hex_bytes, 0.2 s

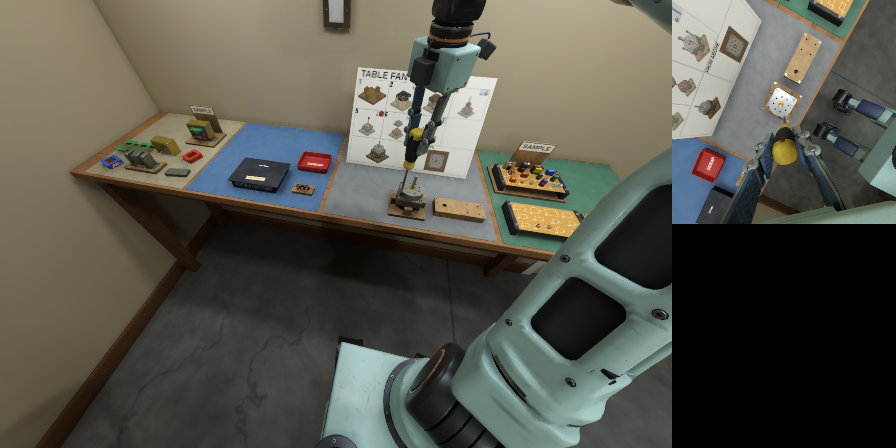R 185 287 475, 1 100 2, 50 1 -87, 31. Base. Camera 522, 0 78 63, 100 0 0

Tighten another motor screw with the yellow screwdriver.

7FF8048057E8807D34FFF800800800
